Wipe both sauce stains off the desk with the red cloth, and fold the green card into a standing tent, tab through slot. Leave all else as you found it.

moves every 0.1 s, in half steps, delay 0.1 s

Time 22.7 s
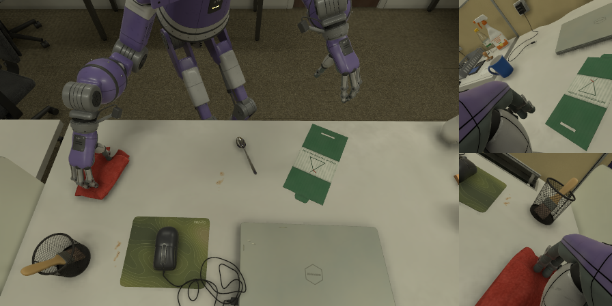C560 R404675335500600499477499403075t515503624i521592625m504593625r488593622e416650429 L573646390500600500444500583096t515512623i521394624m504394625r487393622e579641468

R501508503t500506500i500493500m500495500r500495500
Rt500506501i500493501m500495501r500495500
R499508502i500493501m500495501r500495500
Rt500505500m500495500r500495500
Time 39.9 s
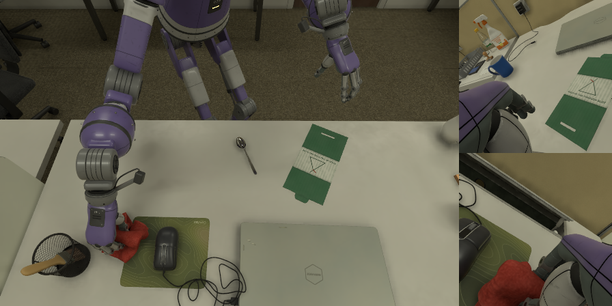C560 R430675289500600499487499401013t520529625i522559626m509557626r488551620e422641387 L573646390500600500444500583096t515512623i521394624m504394625r487393622e579641468

hold
hold
hold
hold
R501482503
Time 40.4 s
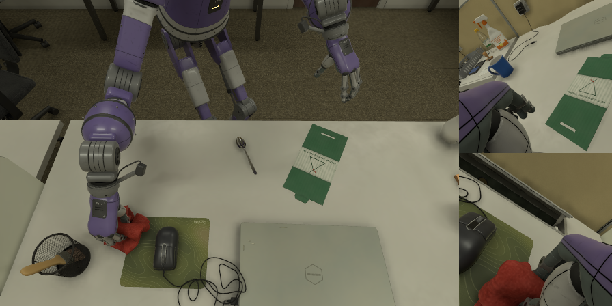C560 R430675291500600499487499401014t520529625i522559626m509557626r488551620e422642388 L573646390500600500444500583096t515512623i521394624m504394625r487393622e579641468

R502458504
R510430506
R522416514502498501500
R546426528500496500500
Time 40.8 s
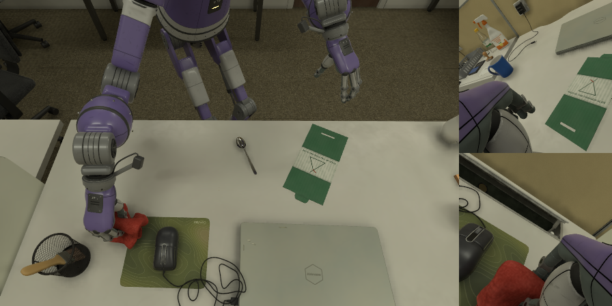C560 R431665292500600501488500401013t520529625i522558626m509556626r488551620e421640386 L573646390500600500444500583096t515512623i521394624m504394625r487393622e579641468

R570454543501492498500
R586480555503490499500
R591492558503490499500
R589500557503492499500
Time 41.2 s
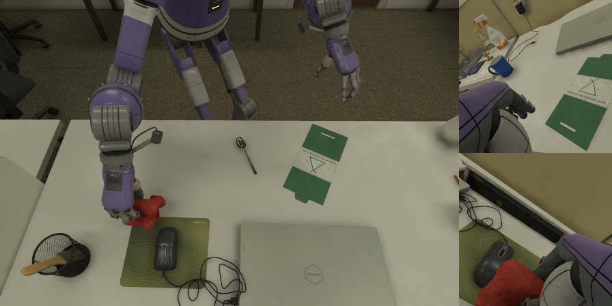C560 R448656303500600501494501400013t520529625i522558626m509556626r488551620e424643388 L573646390500600500444500583096t515512623i521394624m504394625r487393622e579641468

R587500556500490500500
R591500558500490500500
R592498560501490498500
R592498557503490499500
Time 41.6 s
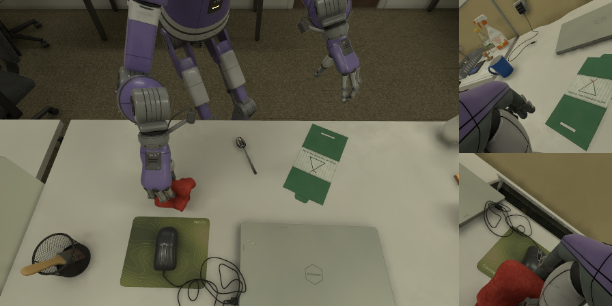C560 R467656315500600501500501400013t521529625i522558626m509556626r488551620e430647391 L573646390500600500444500583096t515512623i521394624m504394625r487393622e579641468

R589500555503490499500
R587504556503490499500
R586510555501492498500
R567526543500494500500
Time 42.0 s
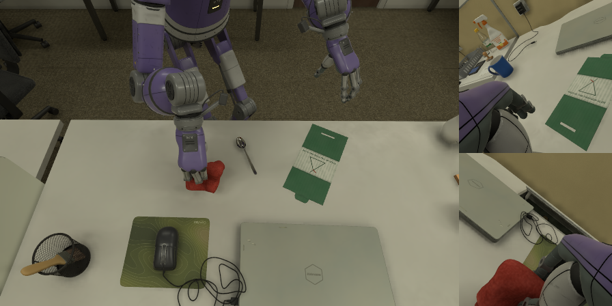C560 R483656325500600502506502400013t521529625i522558626m509556626r488551620e436649392 L573646390500600500444500583096t515512623i521394624m504394625r487393622e579641468

R547544530500494500500
R526560519
R512566510
R502564504
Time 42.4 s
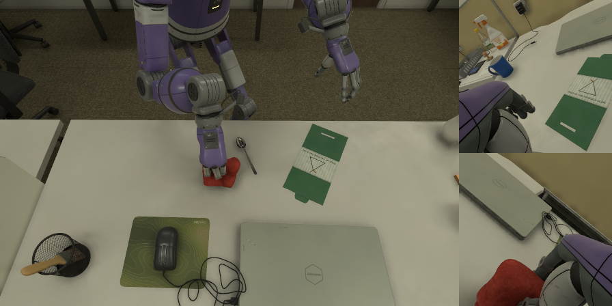C560 R492668331500600502509502400013t521529625i522558626m509556626r488551620e440653400 L573646390500600500444500583096t515512623i521394624m504394625r487393622e579641468

R499554502
R499532502
R500512500
R500506500
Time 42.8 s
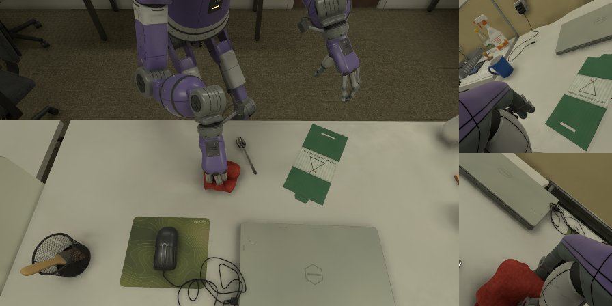C560 R492674331500600502509502400013t521529625i522558626m509556626r488551620e438654403 L573646390500600500444500583096t515512623i521394624m504394625r487393622e579641468

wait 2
R500506500
R500510496497500501500
R501510462
R501510429
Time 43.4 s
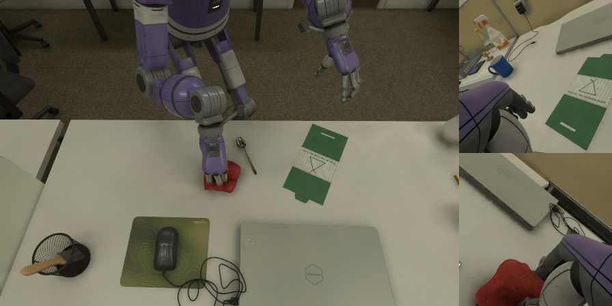C560 R492675329500600500509500400013t521529625i522558626m509556626r488550620e439654402 L573646390500600500444500583096t515512623i521394624m504394625r487393622e579641468

R500510407
R500510419
R498510477
R498510544
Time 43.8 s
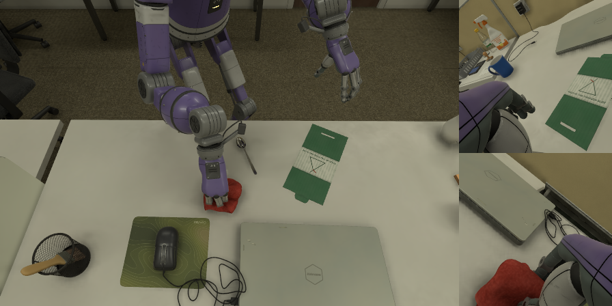C560 R492675316500600501509501400013t521529625i522558626m509556626r488550620e443651393 L573646390500600500444500583096t515512623i521394624m504394625r487393622e579641468

R499510583
R499510583
R499512523
R501512458
